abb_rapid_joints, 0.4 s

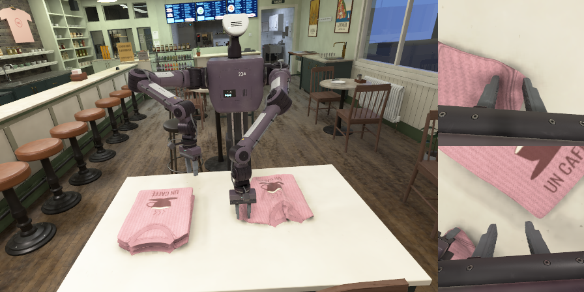R joints 104 50 -121 114 -63 -7 18, 450 -211 182, 14 1 -99, -71 -69 -11, 43. L joints 79 -6 -131 49 -50 11 -21, 558 12 17, 9 1 -100, 7 -100 0, 36. Torso joints 832. Base. Camera 1416 7 752, -90 -8 -42, -6 100 -7
T_ROB_R: MoveAbsJ [104.1,49.5,-121.1,114.3,-63.4,-6.6,18.2], vmax, fine, tool0;
T_ROB_R: g_MoveTo 43.3;
T_ROB_L: MoveAbsJ [79.1,-5.9,-130.7,49.0,-49.8,10.8,-21.4], vmax, fine, tool0;
T_ROB_L: g_MoveTo 35.7;
Set_torso [832.0];
Set_base [0.0,0.0,0.0];

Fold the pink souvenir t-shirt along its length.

T_ROB_R: MoveAbsJ [104.1,49.5,-121.1,114.2,-63.4,-6.5,18.2], vmax, fine, tool0;
T_ROB_L: MoveAbsJ [78.8,-6.1,-130.8,48.6,-49.7,10.9,-21.5], vmax, fine, tool0;
T_ROB_L: g_MoveTo 27.7;
